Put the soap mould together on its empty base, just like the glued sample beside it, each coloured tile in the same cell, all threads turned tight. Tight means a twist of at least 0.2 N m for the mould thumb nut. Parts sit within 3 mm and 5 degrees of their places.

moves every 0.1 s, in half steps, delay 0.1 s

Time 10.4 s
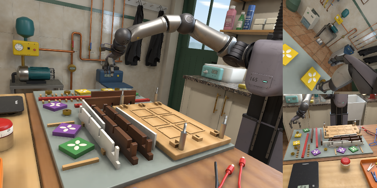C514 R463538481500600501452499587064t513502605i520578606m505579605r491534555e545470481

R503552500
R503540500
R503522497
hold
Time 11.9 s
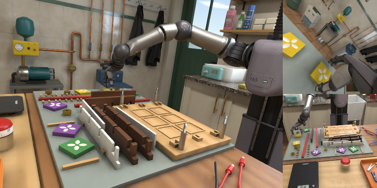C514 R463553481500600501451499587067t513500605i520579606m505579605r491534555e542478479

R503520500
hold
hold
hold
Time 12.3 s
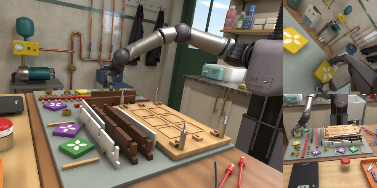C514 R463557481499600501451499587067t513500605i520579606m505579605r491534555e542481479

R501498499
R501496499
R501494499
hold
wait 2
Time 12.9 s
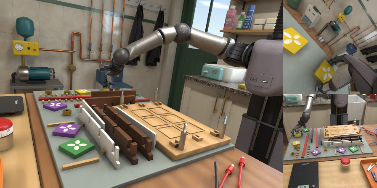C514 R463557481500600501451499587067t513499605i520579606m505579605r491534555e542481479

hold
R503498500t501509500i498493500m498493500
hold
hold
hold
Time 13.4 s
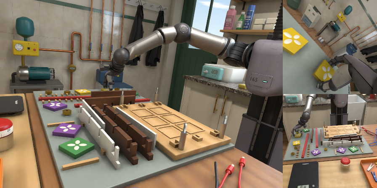C514 R463557481500600501451499587055t514506605i518573606m503574605r491534555e542481479

Rt501504500i499498500m500498500
Rt501506500i499497500m500497500
Rt501507499i499495499m500496499
Rt501508499m500495499
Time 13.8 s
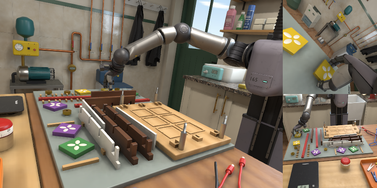C514 R463557481500600501451499587053t514507605i517573605m503573605r491534555e542481479

Rt500509499i500494499m501495499
Rt500510500i501494500m501496500
hold
hold
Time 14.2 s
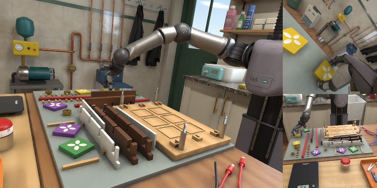C514 R463557481500600501451499587052t515507604i518572605m504572605r491534555e542481479

R503480500e503486495
R504462499e507474499
R506432495500498500500
R512412489500494500500
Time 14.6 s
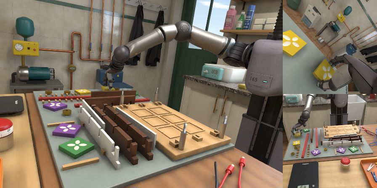C514 R463553481500600501451499587052t515507605i518572605m504572605r491534555e542478478

R530414468501476501500
R553432445503458500500
R575460422503442500500
R584480411503434500500e549418510
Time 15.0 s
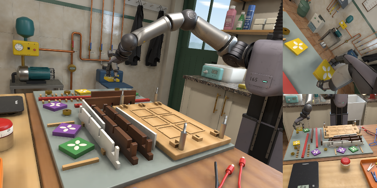C514 R469540475499600502437498578052t515507605i518572605m504572605r491534555e547465482

R589494407504430499500
R590498406503430497500
R592500405503430497500
R590498403503430497500
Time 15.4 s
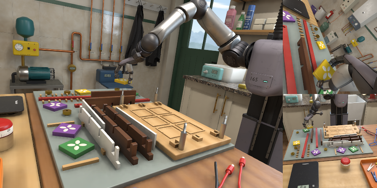C514 R485538458498600504410496544052t515507605i518572605m504572605r491534555e556452483

R590498406504428496500
R589498404504428496500
R589500404504428496500
R589500404504430496500
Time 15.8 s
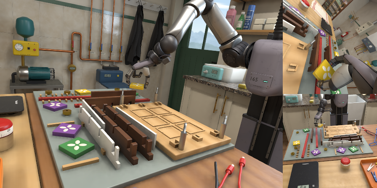C514 R501538441497600506400497500052t515507605i518572605m504572605r491534555e562446482

R589500404504430496500
R587506409504432496500
R575528422503442497500
R559552440503454497500
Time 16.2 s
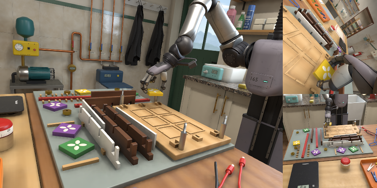C514 R516539425496600508409500458052t515507605i518572605m504572605r491534555e564443480

R533560465500472497500
R515552484
R503530495
R501512499
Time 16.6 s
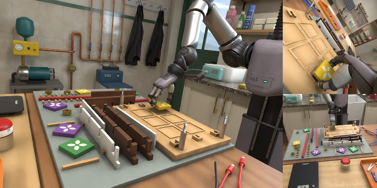C514 R522549419496600508417501444052t515507605i518572605m504572605r491534555e559448476

hold
hold
hold
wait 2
R501504499504500502500
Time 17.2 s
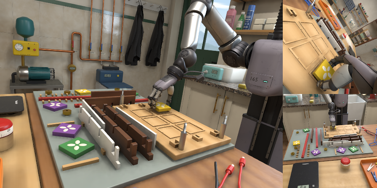C514 R522550419496600507417501444052t515507605i518572605m504572605r491534555e558450476

R502510496510500502500
R500510494
R500506492504500502500
R500502497496500501500
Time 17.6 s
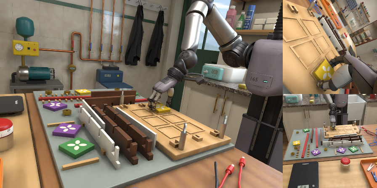C514 R522552418496599511417503444052t515507605i518572605m504572605r491534555e558450473

R501504501489500499500
R503504503487500498500
R503504503489500497500
Rt498502500i499500501m499500500
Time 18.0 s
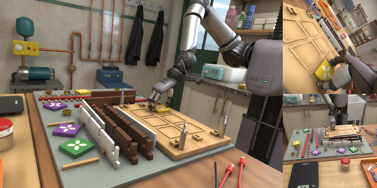C514 R522552418496600506417500444052t515508605i518572605m504572605r491534555e556452476

Rt498503500m498500500
Rt498504500i498499501
Rt499506500m498499501
Rt499507500i500497500m499498501
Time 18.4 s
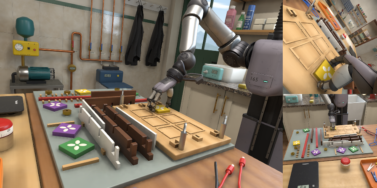C514 R522552418497600503417499444053t513507605i517573606m502573605r491534555e555453479

Rt499508499i501495499m500497501
Rt500508499i502495499m501496500
Rt500506499i501497499
Rt500502500i500499500m500499500
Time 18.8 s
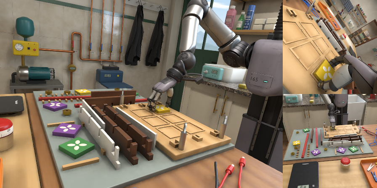C514 R522552418496600503417499444052t512508604i518573605m503573606r491534555e555452479

R501500501t500499500i499501501m499501500
R501488501t500498500i499503501m499503500
R501468501t500497500i499504500m499504500
R501438499t500496500i499505500m499505500
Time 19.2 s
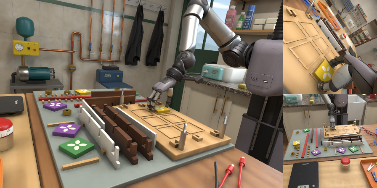C514 R522551419497600504417500444056t513506604i517575606m502575605r491534555e556452479

R501414501500502500500t500494500i501503500m501504500e565436495
R493406519500512500500i502501500m502502500e575434503
R482414543500524500500i503500500m503501500
R468442572499538501500
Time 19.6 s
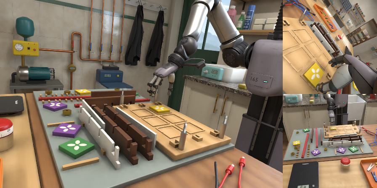C514 R521537421497600504415499447066t513501604i518578606m503579605r491534555e566442479

R457470592499550501500
R449490608497558500500m501500500
R447496612497562500500
R447498612499562501500
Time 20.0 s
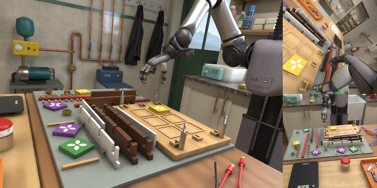C514 R513531437498600503403499476066t513500604i520579606m505579606r491534555e572437484

R448498610500562503500
R448498610500562503500
R448500610499562501500
R448502610499562501500
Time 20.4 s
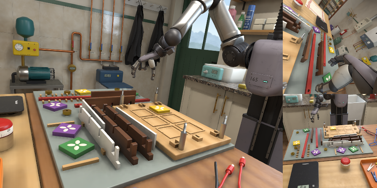C514 R503531458498600502401498514066t513500604i520579606m505579606r491534555e572438489

R450508606500558500500
R458532588500550500500
R468560566500538500500
R481584539501522501500
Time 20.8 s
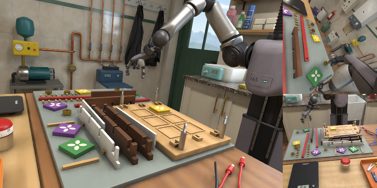C514 R494535476499600501412499547067t513500604i520579606m505579606r491534555e568442491

R492590518
R500578503
R503556497
R503530497499500501500
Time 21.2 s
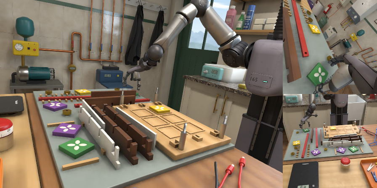C514 R492550479499600502415498553067t513500604i520579606m505579606r491534555e559449487

hold
hold
hold
R501498499
hold
